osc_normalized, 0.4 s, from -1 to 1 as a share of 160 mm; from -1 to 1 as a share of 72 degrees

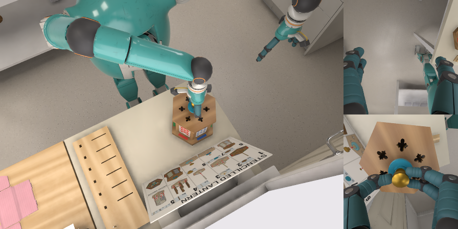R 443 73 1057, 0 0 -100, -93 37 0, 20, tips 0 -21 129, 12 16 130, -12 16 131. L 416 433 1107, 0 0 -100, 0 -100 0, 126, tips 0 75 145, 12 -74 147, -12 -74 147. Base. Camera 733 -149 1885, -33 15 -93, 47 88 -3

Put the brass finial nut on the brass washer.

[0.000, 0.000, 0.000, 0.000, 0.001, -0.662, 0.92, 0.000, 0.000, 0.000, 0.000, 0.000, 0.000, 0.000, 0.000, 0.000, 0.000, 0.000, 0.000, 0.000, 0.000, 0.000, -1.00, 0.000, 0.000, 0.000, 0.000, 0.000, 0.000, 0.000, 0.000, 0.000, 0.000, 0.000, 0.000]
